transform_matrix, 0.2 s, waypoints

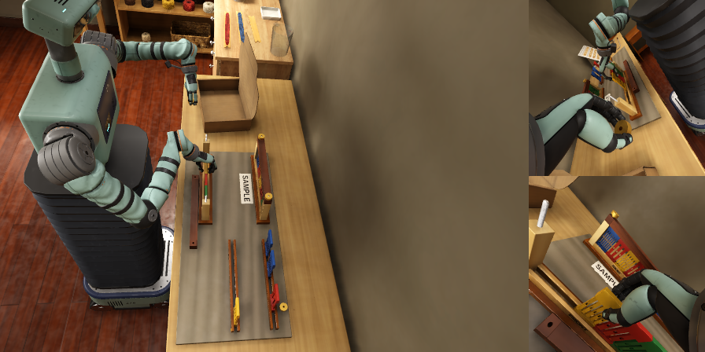R 364 50 939, 3 -1 -100, 100 1 3, 16, tips 13 24 105, 20 53 105, 5 53 106. L 298 352 1030, 0 0 -100, -35 94 0, 20, tips 14 -23 104, 20 -55 105, 6 -55 105. Base. Camera 353 -841 2058, 17 60 -78, 99 -9 14
right matrix: -0.015 1.000 0.026 0.364 1.000 0.015 -0.007 0.050 -0.008 0.026 -1.000 0.939; gripper: 0.016; thumb: 0.013 0.024 0.105; index: 0.020 0.053 0.105; middle: 0.005 0.053 0.106
left matrix: -0.938 -0.345 -0.003 0.298 -0.345 0.938 -0.001 0.352 0.003 0.000 -1.000 1.030; gripper: 0.020; thumb: 0.014 -0.023 0.104; index: 0.020 -0.055 0.105; middle: 0.006 -0.055 0.105
base: 0.000 0.000 0.000

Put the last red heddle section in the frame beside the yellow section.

right matrix: -0.015 1.000 0.026 0.364 1.000 0.015 -0.007 0.050 -0.007 0.026 -1.000 0.939; gripper: 0.027; thumb: 0.013 0.019 0.105; index: 0.020 0.059 0.105; middle: 0.005 0.059 0.106
left matrix: -0.936 -0.352 -0.002 0.298 -0.352 0.936 -0.006 0.352 0.004 -0.005 -1.000 1.030; gripper: 0.006; thumb: 0.015 -0.038 0.100; index: 0.019 -0.047 0.103; middle: 0.005 -0.048 0.102
base: 0.001 0.000 0.000
